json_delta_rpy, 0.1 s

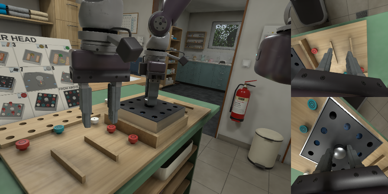R 407 105 104, 1 1 -100, -72 69 0, 43. L 358 345 127, 0 -1 -100, 40 92 -1, 39. Base. Camera 121 534 262, 56 -78 -28, -80 -60 9

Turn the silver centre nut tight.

{"right": {"position": {"x": 0.1, "y": -0.5, "z": -0.5}, "rotation": {"roll": -0.2, "pitch": -0.2, "yaw": 12.9}}}
